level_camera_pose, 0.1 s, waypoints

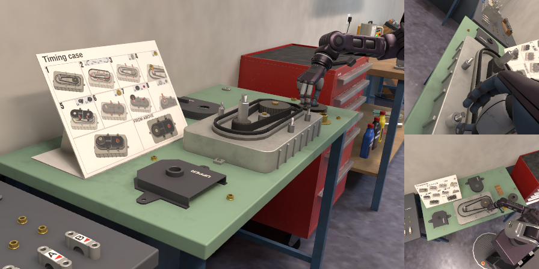R 351 341 1315, 1 100 -3, -72 -2 -69, 21, tips 13 22 104, 20 56 105, 6 56 105, -9 36 47, -18 35 43. Base. Camera 455, 2 33 94, 100 -7 0
R588585579501600497428498431021t500500500i500500500m500500500r500500500l500500500 B500500500

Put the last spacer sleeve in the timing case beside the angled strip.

R591576586501600497428498431049t500487500i500514500m500515500r500498505l500499503
